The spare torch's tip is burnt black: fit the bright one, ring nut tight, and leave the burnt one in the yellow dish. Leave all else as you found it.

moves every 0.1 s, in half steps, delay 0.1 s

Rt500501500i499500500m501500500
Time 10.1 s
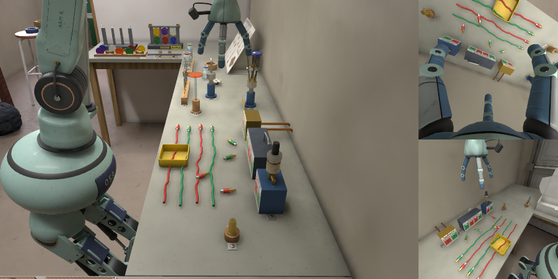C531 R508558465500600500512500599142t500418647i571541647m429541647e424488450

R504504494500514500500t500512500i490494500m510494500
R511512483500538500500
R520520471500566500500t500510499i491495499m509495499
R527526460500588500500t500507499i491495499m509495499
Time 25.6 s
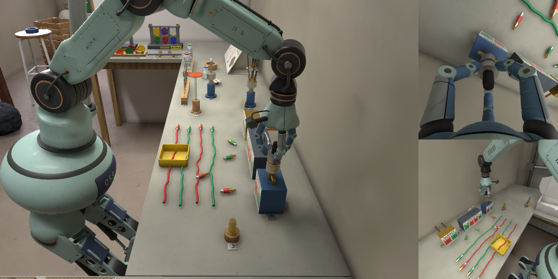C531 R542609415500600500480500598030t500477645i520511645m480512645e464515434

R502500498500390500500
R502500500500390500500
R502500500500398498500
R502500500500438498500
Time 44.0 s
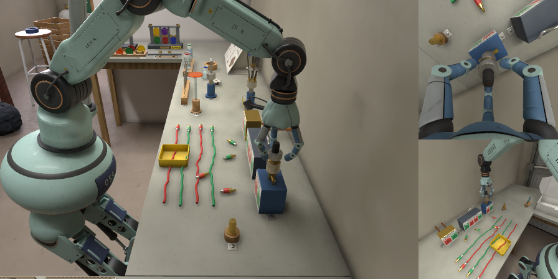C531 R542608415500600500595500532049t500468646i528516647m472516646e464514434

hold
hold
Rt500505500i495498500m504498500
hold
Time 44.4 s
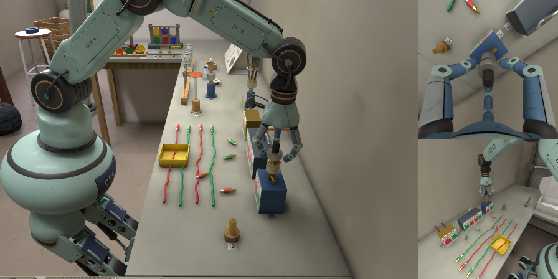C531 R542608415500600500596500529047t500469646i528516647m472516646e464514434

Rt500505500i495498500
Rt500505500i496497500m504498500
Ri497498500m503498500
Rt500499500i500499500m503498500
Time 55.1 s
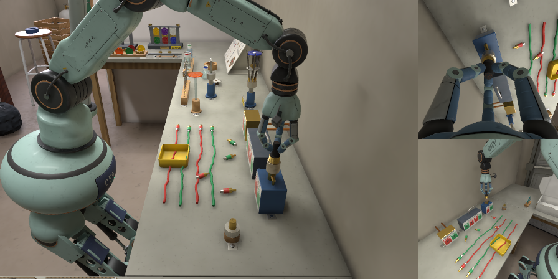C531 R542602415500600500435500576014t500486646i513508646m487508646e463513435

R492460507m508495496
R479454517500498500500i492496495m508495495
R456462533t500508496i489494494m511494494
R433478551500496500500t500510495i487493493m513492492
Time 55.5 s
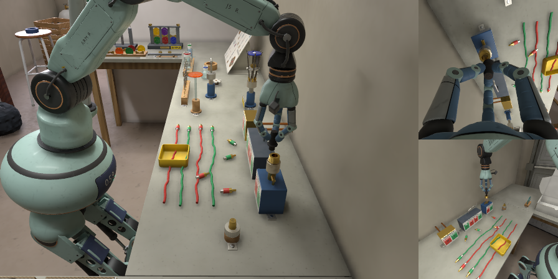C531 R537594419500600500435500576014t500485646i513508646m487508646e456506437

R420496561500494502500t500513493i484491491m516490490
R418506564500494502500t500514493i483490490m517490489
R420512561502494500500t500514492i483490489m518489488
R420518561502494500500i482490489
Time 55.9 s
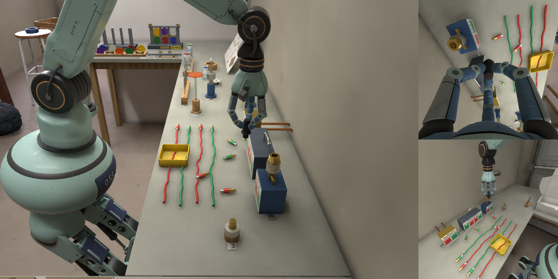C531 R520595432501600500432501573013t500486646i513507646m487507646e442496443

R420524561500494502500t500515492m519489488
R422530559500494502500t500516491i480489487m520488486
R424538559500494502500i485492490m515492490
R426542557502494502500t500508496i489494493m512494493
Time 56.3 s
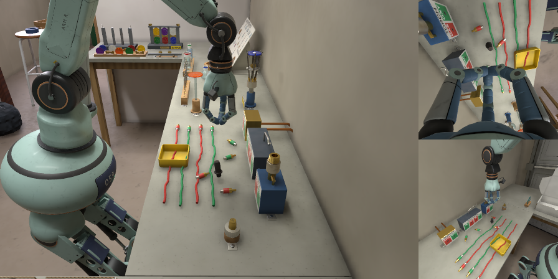C531 R502602446500600499428501570000t500493642i506503642m494503642e431490447

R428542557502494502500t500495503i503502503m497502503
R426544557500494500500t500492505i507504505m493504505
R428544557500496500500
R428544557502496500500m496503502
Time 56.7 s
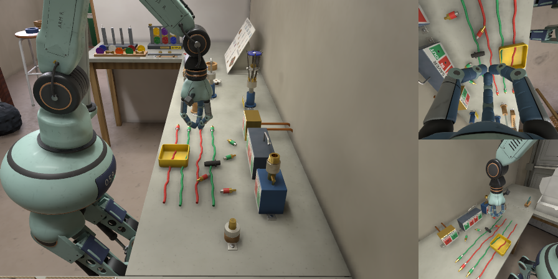C531 R486612458501600499425501567009t500486647i511506646m489506646e425488449

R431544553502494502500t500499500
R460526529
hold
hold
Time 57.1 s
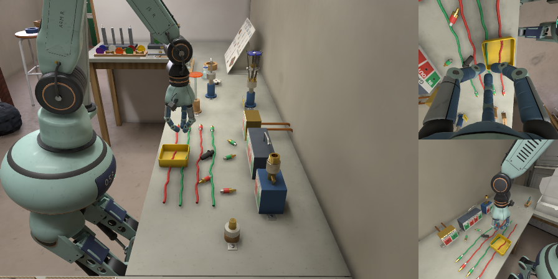C531 R476618465500600500424500565012t500485647i512507647m488507647e424488450

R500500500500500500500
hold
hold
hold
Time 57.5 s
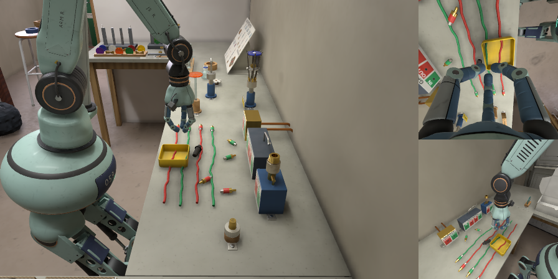C531 R476618465500600500424500565012t500485647i512507647m488507647e424488450

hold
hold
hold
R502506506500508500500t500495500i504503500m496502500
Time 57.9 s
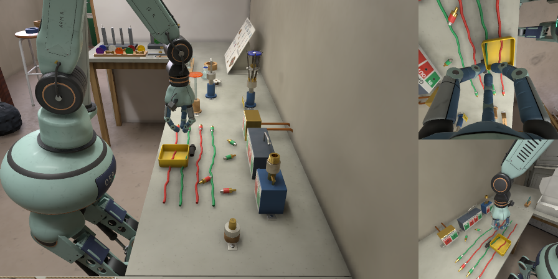C531 R476618465500600500424500565012t500485647i512507647m488507647e424488450

R505510512500518500500t500484500i514508500m485508500
R507516516500524500500t500473500i524514500m476514500
R509520519500530500500t500473500i525514500m475514500
R511520521500534500500m483510500
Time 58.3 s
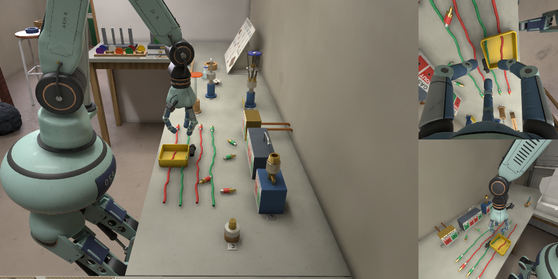C531 R478621468500600500436500577061t500460647i533519647m467519647e428490452

R510520523500534500500
R510520523500534500500
R509520521500534500500
R509520521500532500500
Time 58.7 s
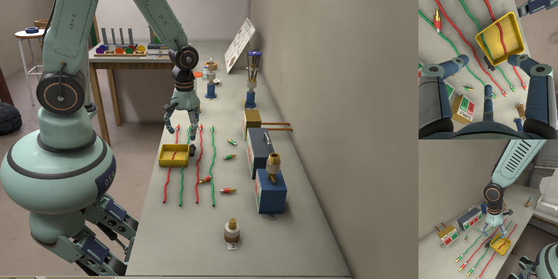C531 R480625473500600499459500591079t500452647i541524647m459524647e434492455

R509520521502532500500
R509520521502534500500
R511520521500534500500
R511522521500532500500
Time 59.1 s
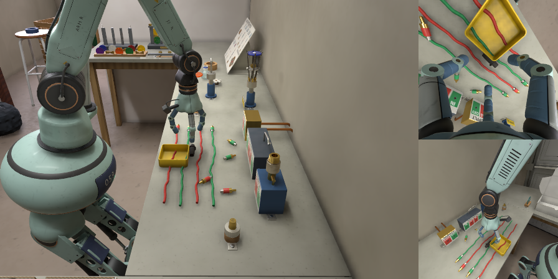C531 R482630478500600500484500599079t500452647i541524647m459524647e440495458

R509520519500530500500
R507514518500526498500
R505510512500518498500
R502506506500508500500
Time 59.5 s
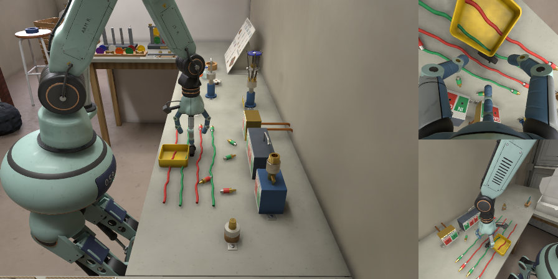C531 R484633482500600500503500600079t500452647i541524647m459524647e444498461

hold
hold
hold
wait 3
R500518502
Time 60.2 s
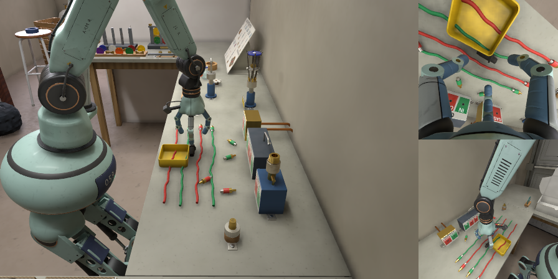C531 R484634482500600500504500600079t500452647i541524647m459524647e444498461

R502538504
R502542504
R502538502
R500534500
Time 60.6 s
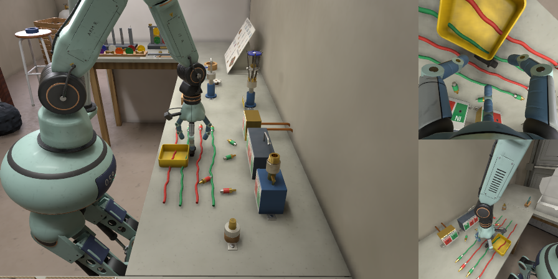C531 R485642483500600500504501600079t500452647i541524647m459524647e451503464

R500530498
R500528500
R498526500
R500514500
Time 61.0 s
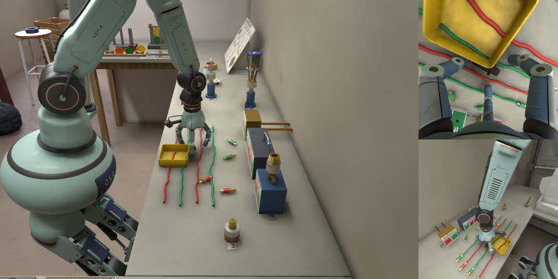C531 R485648483500600500504500600079t500452647i541524647m459524647e455507466

R500504500
hold
hold
Rt500505500i496498500m504498500
hold
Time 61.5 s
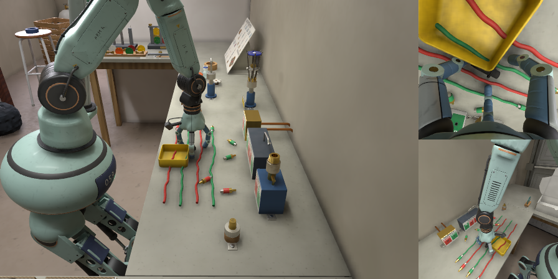C531 R485649483500600500504500600078t500453647i541523647m459523647e456507466

Rt500505500i496498500m504498500
Rt500505500i496498500m504497500
Rt500505500i495497500m504497500
Rt500505500m505497500
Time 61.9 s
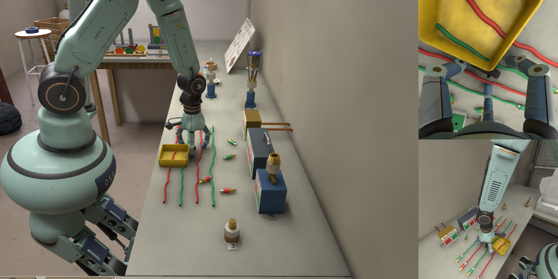C531 R485649483500600500504500600065t500460647i536521647m464520647e456507466

Rt500506500i495497500m505498500
Rt500506500i495497500m505498500
Rt500506500i495497500m505497500
Rt500506500i495497500m505497500
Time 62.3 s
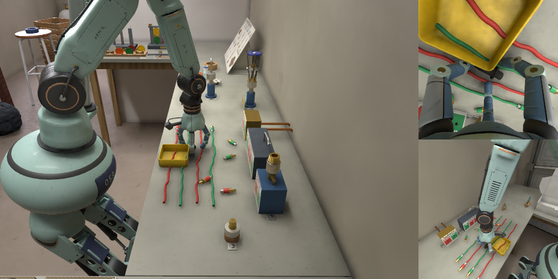C531 R485649483500600500504500600052t500467647i530517647m470518647e456507466

Rt500506500i495497500m505497500
Rt500506500i495497500m505497500
Rt500506500i495497500m505497500
Rt500506500i495497500m505497500
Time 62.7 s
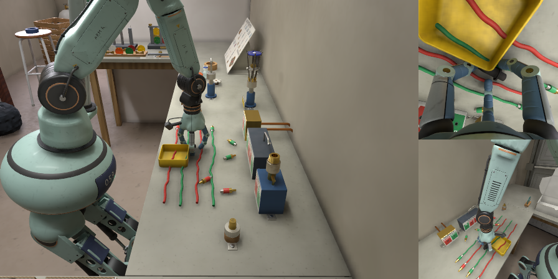C531 R485649483500600500504500600038t500474647i524514647m476514647e456507466

Rt500506500i495497500m505497500
Rt500506500i495497500m505497500
Rt500506500i495497500m505497500
Ri495497500m505497500
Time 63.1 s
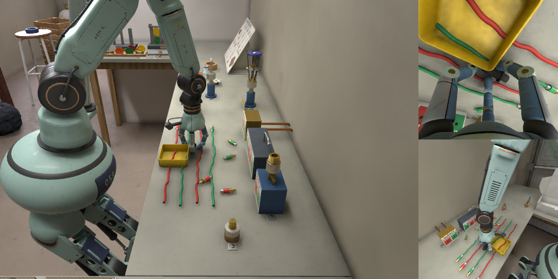C531 R484649483500600500504500600025t500481647i519511647m482511647e456507466

Rt500500499i495497499m505497499
Ri500500499m505497499
Rt500503499i497499499m502499499
Rt500508498i493496497m506497497
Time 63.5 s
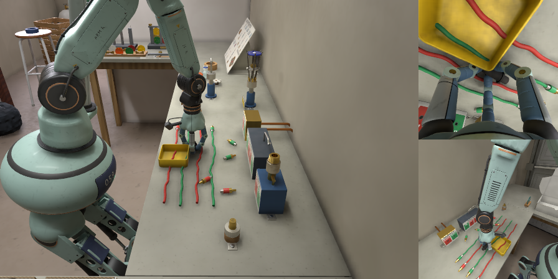C531 R485649483500600500504500600021t500482647i518509647m485508647e456507466

Rt500510497i488494495m510495495
Rt500509496i487493494m512494494
hold
hold
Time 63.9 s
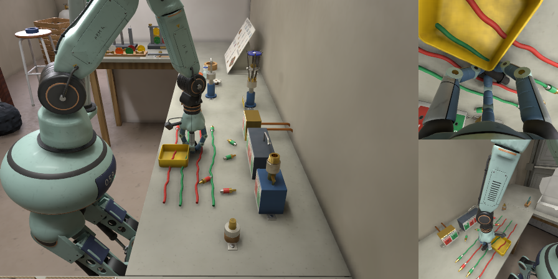C531 R485649483500600500504500600016t500486646i516509647m486508646e456507466

hold
hold
R502490500
R504478500
R504466500i487495494m511496495
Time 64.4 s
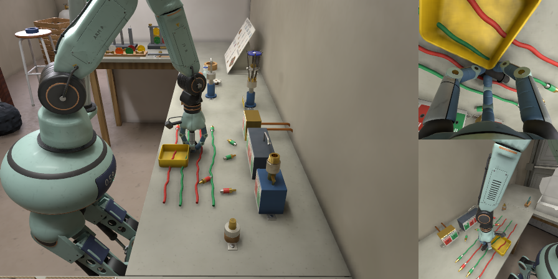C531 R485647483500600500504500600012t500488645i515507646m487506645e454505465

R504456500500502500500t500504498m510498495
R500448498500504500500t500503499i490496495m508497496
R496446496500508500500t500503499m504498498
R485462489500518500500
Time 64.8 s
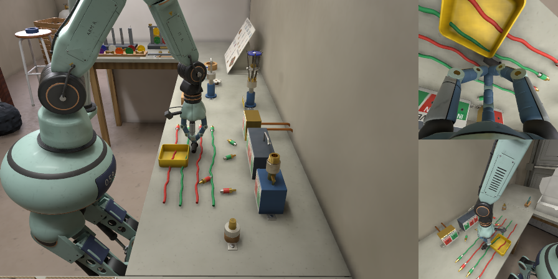C531 R485636482500600500507500600000t500492643i507504642m493504643e446499462

R477484482500528500500t500498503i503502504m497502504
R472496478500534502500t500498503
R472500478500536502500t500500503i501501503m499500503
R470502478500534500500t500503501i498499501m502498501
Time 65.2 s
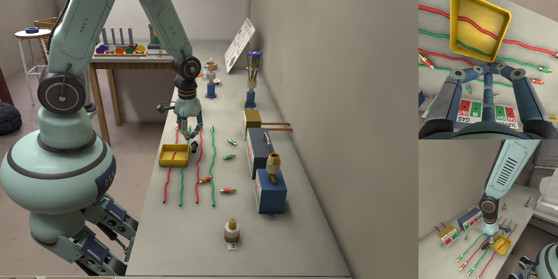C531 R479634478500600500531500595005t500490646i510506646m491506646e442496459

R475502480500528500500t500504500i496498500m504498500
R487500489500516500500t500505500i496497500m505498500
Ri496497500m504498500
Rt500504498i495497497m505497497
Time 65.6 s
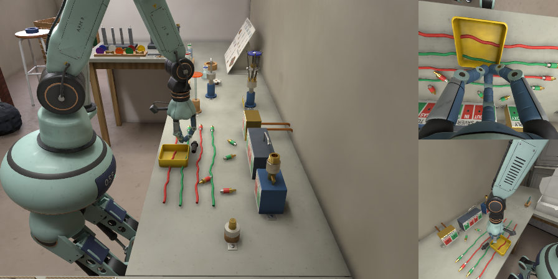C531 R476634475500600500543500590000t500493648i507505648m493505648e440495457

R500500500500504500500t500505497i494496496m506496496
R502500504500528500500t500498499i501500498m500500498
R507500510500556500500t500485500i512507500m488506500
R509502515500578500500t500477500i519511500m481511500
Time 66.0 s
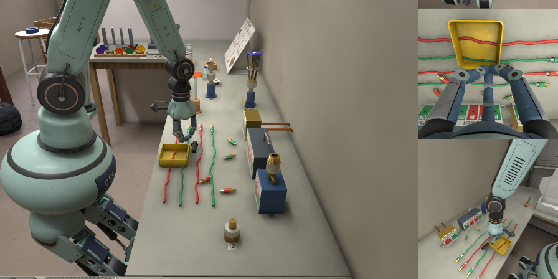C531 R477634476500600500561500579005t500489647i509505646m491505647e440495458

R511502517500592500500t500480499i517510500m482510500
R511502517500598500500t500489499i511506500
R511502517500598500500
R511502517500598500500
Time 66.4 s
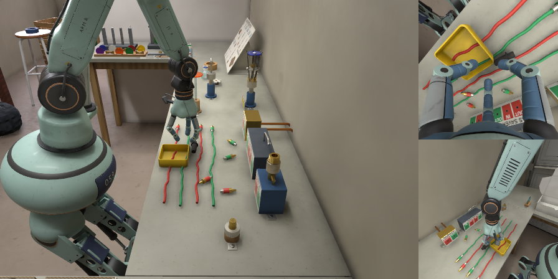C531 R479634480500600500598500518044t500469646i526515647m474515647e442496460

R511502517500600500500
R511500517500600500500
R511500517502600500500
R509502517502600500500
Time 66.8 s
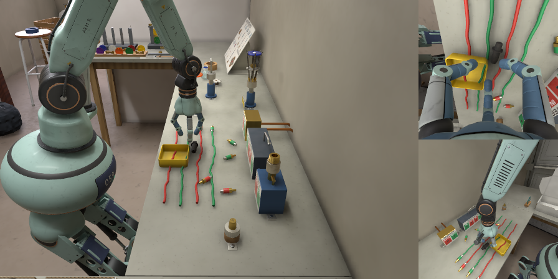C531 R481635484500600500584500445045t500469646i527515647m473515647e444498462

R511502515500598500500
R511502515500598500500
R509502517500598500500
R509500515500580500500
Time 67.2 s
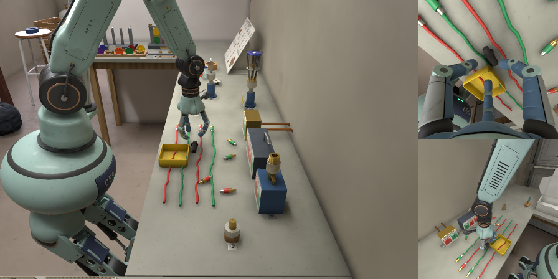C531 R484635487500600500525500403045t500469646i527515647m473515647e445499464

R507500512500562500500
R504502506500534500500
R502500500500510500500
hold
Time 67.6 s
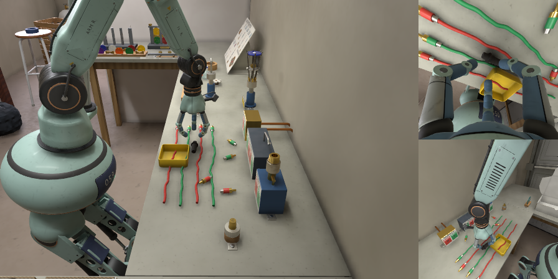C531 R485635489500600500496500400045t500469646i527515647m473515647e446500464

hold
hold
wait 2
R502524504500508500500
R503546508500514500500
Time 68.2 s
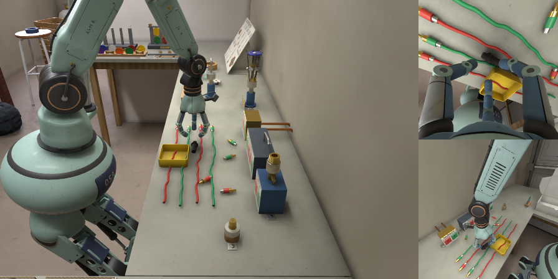C531 R485637489500600500493500400045t500469646i527515647m473515647e447501465

R503548508500510500500
R502540504
R500536500
R498532498
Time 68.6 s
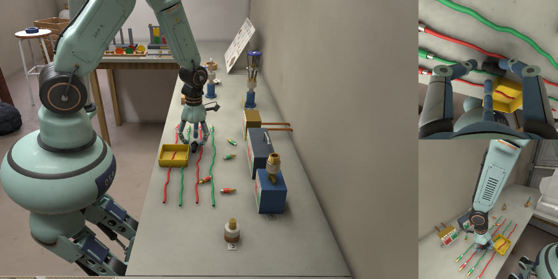C531 R485647490499600500489500401045t500469646i527515647m473515647e454507469

R500518500
R500506500
hold
hold
Rt500504500i495498500m504498500
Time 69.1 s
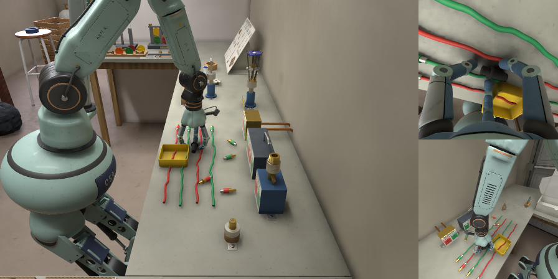C531 R485649490500600500489500401045t500469646i527515647m473515647e456508469

hold
Rt500504500i495497500m504498500
Rt500504500i496497500m504497500
Rt500504500i496497500m504497500
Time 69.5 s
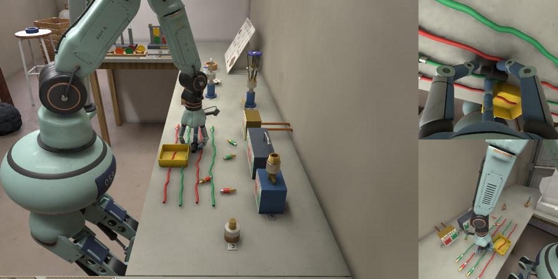C531 R485649490500600500489500401034t500474646i521512647m478513647e456508469

Rt500504500i495497500m504497500
Rt500504500i495497500m505498500
Rt500504500i495497500m505498500
Rt500504500i495497500m505498500
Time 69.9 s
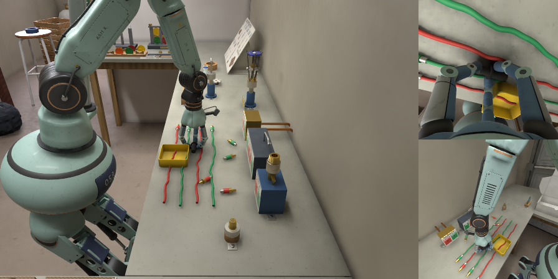C531 R485649490500600500489500401024t500479647i517510647m482510647e456508469

Rt500501500i497498499m502498499
Rt500504498i493496496m506496497
Rt500506497i491495495m508495495
Rt500507497
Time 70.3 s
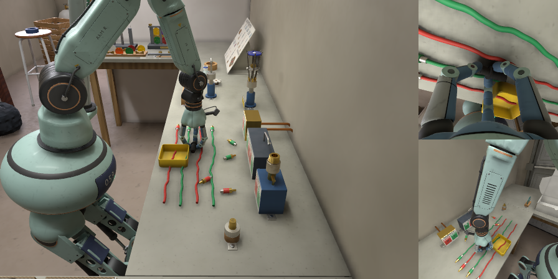C531 R485649490500600500489500401022t500479647i515509647m484509647e456508469

Ri493495496
Rt500504498i495497497m504497498
hold
hold
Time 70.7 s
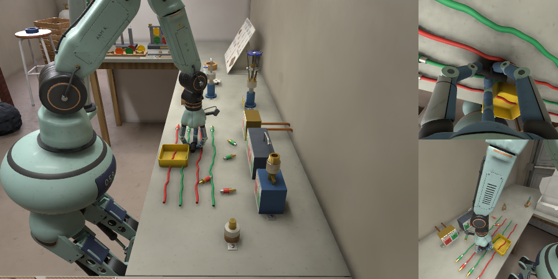C531 R485649490500600500489500401022t500479646i515509646m483509646e456508469

Rm505497498
hold
R500498500
R500492500
R502482502i496496498
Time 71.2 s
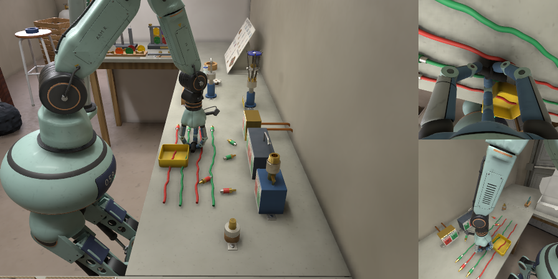C531 R485648490500600500489500401022t500479646i515509646m483509646e456508469

R502472502
R502462502
R500452500t500505498i495496497
R498446498500498500500t500506498i494495497m506496497
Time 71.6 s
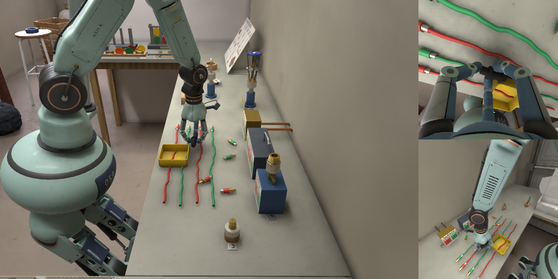C531 R486640490500600500489500401022t500479646i516509646m484509646e450503467

R489458489500486500500i493495496m507495496
R481474479500472500500
R476488476500466500500
R476498474500466500500t500507497m506496497
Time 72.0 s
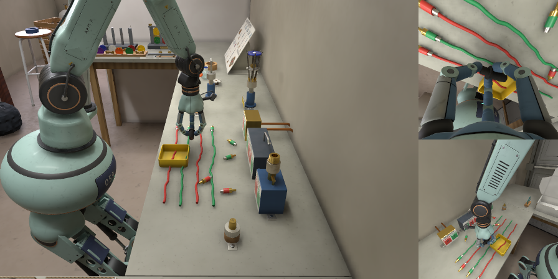C531 R482634487500600501507500400022t500479646i515508646m484509646e444498463

R476502474498466500500
R476500474498466500500
R476500476500466500500
R474502474500466502500
